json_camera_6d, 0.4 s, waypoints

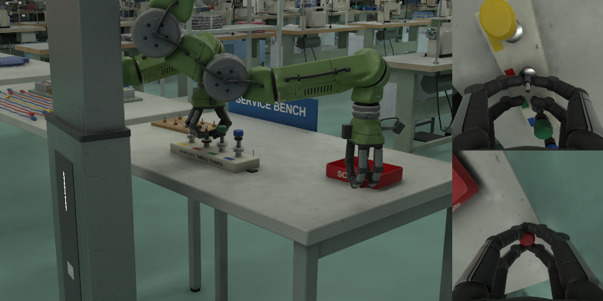R 306 71 1454, 0 97 25, 23 25 -94, 0, tips 19 -3 146, 18 4 146, -18 2 146, -18 -4 146. L -50 -35 1842, 0 97 25, 94 -9 33, 11, tips 18 13 131, 18 -14 131, -18 -13 131, -18 13 131. Base. Camera 1313, 0 -97 -25
{"right": {"position": [0.306, 0.071, 1.454], "rotation": [0.974, -0.058, 0.217, 0.225, 0.245, -0.943], "gripper": 0.000, "thumb": [0.019, -0.003, 0.146], "index": [0.018, 0.004, 0.146], "middle": [-0.018, 0.002, 0.146], "ring": [-0.018, -0.004, 0.146]}, "left": {"position": [-0.050, -0.035, 1.842], "rotation": [-0.338, -0.238, 0.911, 0.941, -0.088, 0.326], "gripper": 0.011, "thumb": [0.018, 0.013, 0.131], "index": [0.018, -0.014, 0.131], "middle": [-0.018, -0.013, 0.131], "ring": [-0.018, 0.013, 0.131]}, "base": [0.000, 0.000, 0.000]}

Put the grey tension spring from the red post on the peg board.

{"right": {"position": [0.306, 0.071, 1.454], "rotation": [0.974, -0.059, 0.217, 0.225, 0.245, -0.943], "gripper": 0.000, "thumb": [0.018, 0.003, 0.143], "index": [0.018, -0.005, 0.142], "middle": [-0.018, -0.005, 0.142], "ring": [-0.018, 0.005, 0.142]}, "left": {"position": [-0.050, -0.034, 1.842], "rotation": [-0.337, -0.238, 0.911, 0.941, -0.091, 0.325], "gripper": 0.000, "thumb": [0.018, 0.012, 0.129], "index": [0.018, -0.009, 0.129], "middle": [-0.018, -0.009, 0.128], "ring": [-0.018, 0.008, 0.128]}, "base": [0.000, 0.000, 0.000]}
